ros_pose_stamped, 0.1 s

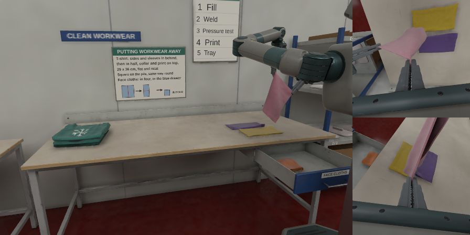R 636 -146 1064, -3 70 -71, 96 22 17, 3. L 637 22 1213, 21 -13 -97, -4 99 -14, 3. Base. Camera -725 997 1285, 95 -19 -24, -20 -98 -2
right_pose: {position: {x: 0.6360, y: -0.1462, z: 1.0638}, orientation: {x: -0.553, y: -0.742, z: -0.293, w: 0.241}}
right_gripper: {position: 0.0031}
left_pose: {position: {x: 0.6368, y: 0.0220, z: 1.2131}, orientation: {x: -0.026, y: 0.992, z: -0.068, w: 0.106}}
left_gripper: {position: 0.0033}
base: {forward: 0.0000, left: 0.0000, turn_left: 0.000}

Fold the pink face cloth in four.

right_pose: {position: {x: 0.6492, y: -0.1686, z: 1.0711}, orientation: {x: -0.583, y: -0.736, z: -0.295, w: 0.177}}
right_gripper: {position: 0.0039}
left_pose: {position: {x: 0.6502, y: 0.0145, z: 1.2061}, orientation: {x: -0.122, y: 0.985, z: -0.065, w: 0.107}}
left_gripper: {position: 0.0040}
